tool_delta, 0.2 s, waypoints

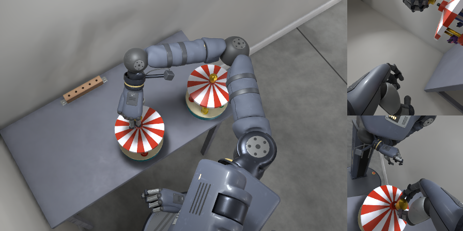R -71 1168 429, -1 100 -1, -15 -1 -99, 21, tips 15 28 124, 24 65 125, 6 63 125, -10 43 56, -22 42 51. L -36 1286 171, -79 60 -15, 62 75 -24, 25, tips 16 -19 107, 17 -75 107, 6 -43 74, -10 -40 66, -21 -39 59. Base. Camera 2216, 4 94 35, 100 -4 0

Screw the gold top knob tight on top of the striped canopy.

R502506504499501501485t502522493i498489497m500489496r500500500l500500500 L500500500500500500499t500499500i500500500m500500499r500500500l500500500 B500500500
